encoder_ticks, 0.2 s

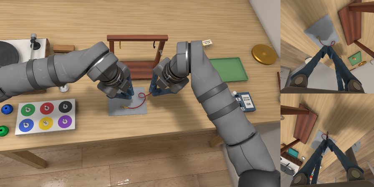R joints 64 32 -60 84 -144 108 41, 622 -152 102, 10 22 -97, -51 -83 -24, 0. L joints 67 14 -72 86 -145 94 104, 588 -62 94, 21 -30 -93, 88 -35 31, 0. Camera 254 -109 750, 47 1 -88, 20 -97 10
2775,2409,1367,2999,415,3280,2509,0,2811,2210,1228,3026,393,3117,3235,0

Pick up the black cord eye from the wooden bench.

2778,2410,1366,3002,415,3275,2501,3,2814,2213,1225,3030,393,3116,3226,2
